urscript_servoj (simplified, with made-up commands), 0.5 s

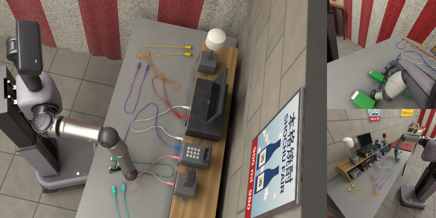R joints 100 22 -19 82 -129 70 46, 342 -259 -1, -45 18 -87, 31 95 4, 18, tips 14 18 90, 14 60 92, 5 36 63, -8 34 55. Torso joints 794. Base. Camera 357 -803 1816, 15 40 -91, 98 -21 7
servoj([1.7490, 0.3907, -0.3275, 1.4353, -2.2550, 1.2158, 0.8043])
rq_move(199)
set_thumb([0.014, 0.018, 0.090])
set_index([0.014, 0.060, 0.092])
set_middle([0.005, 0.036, 0.063])
set_ring([-0.008, 0.034, 0.055])
set_torso([0.794])
set_base([0.000, 0.000, 0.0000])

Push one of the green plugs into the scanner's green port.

servoj([1.7403, 0.3920, -0.3234, 1.4313, -2.2521, 1.2130, 0.8020])
rq_move(223)
set_thumb([0.014, 0.022, 0.091])
set_index([0.015, 0.053, 0.092])
set_base([0.000, 0.000, -0.0001])
